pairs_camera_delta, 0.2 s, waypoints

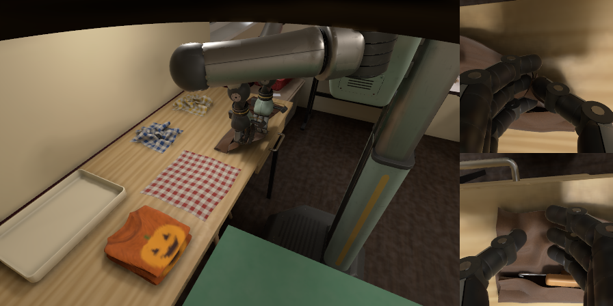R 143 -108 1112, 1 77 63, -44 57 -69, 19, tips 0 -19 145, 23 18 147, 0 18 147, -23 18 147. L 55 -49 1014, 11 67 74, -57 65 -50, 0, tips 0 5 142, 23 -4 144, 0 -12 147, -23 -5 145. Base. Camera 1446, 1 -77 -64

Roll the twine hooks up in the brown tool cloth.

R: position x=+4 y=+5 z=+0 rotation rx=+0.5 ry=+2.2 rz=+2.9 grip=+5 thumb thumb_x=+0 thumb_y=-4 thumb_z=+0 index index_x=+0 index_y=+4 index_z=+0 middle middle_x=+0 middle_y=+4 middle_z=+0 ring ring_x=+0 ring_y=+4 ring_z=+0 | L: position x=+0 y=+0 z=+0 grip=+1 thumb thumb_x=+0 thumb_y=-4 thumb_z=-2 index index_x=+0 index_y=-1 index_z=+0 middle middle_x=+0 middle_y=+7 middle_z=-2 ring ring_x=+0 ring_y=+0 ring_z=-1 | base forward=+0 left=+0 turn_left=+0.0
